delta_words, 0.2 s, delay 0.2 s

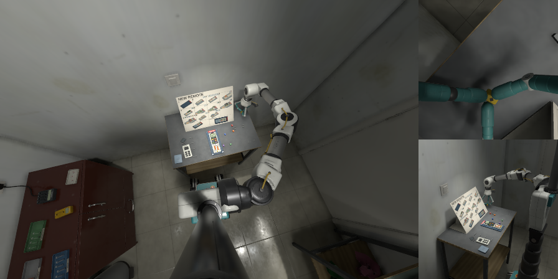R 278 1054 652, 0 100 0, -87 0 -49, 8, tips 0 -8 166, 10 5 167, -10 5 167. Base. Camera 1073, 0 93 36, 100 0 0

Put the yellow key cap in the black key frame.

R left 18 up 17 near 85 ccw 40 close 4t500500500i497500499m503500499 B500500500
